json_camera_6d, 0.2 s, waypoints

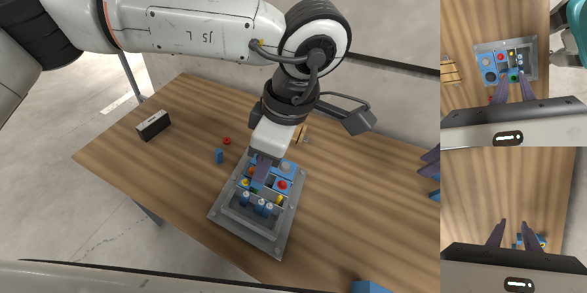R 509 45 437, -1 63 78, 67 -57 47, 44. L 91 52 386, 0 62 78, -49 68 -54, 29. Base. Head 5 52. Camera 486, 0 -62 -78
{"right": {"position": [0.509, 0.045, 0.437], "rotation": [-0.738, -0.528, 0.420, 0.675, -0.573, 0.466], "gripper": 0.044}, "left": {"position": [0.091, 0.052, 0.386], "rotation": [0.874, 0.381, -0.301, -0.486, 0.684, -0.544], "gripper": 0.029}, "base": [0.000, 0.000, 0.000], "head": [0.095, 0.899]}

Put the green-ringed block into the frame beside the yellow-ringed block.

{"right": {"position": [0.563, 0.036, 0.447], "rotation": [-0.720, -0.543, 0.432, 0.694, -0.566, 0.445], "gripper": 0.047}, "left": {"position": [0.091, 0.052, 0.386], "rotation": [0.873, 0.382, -0.303, -0.488, 0.683, -0.543], "gripper": 0.019}, "base": [0.000, 0.000, 0.000], "head": [0.095, 0.899]}
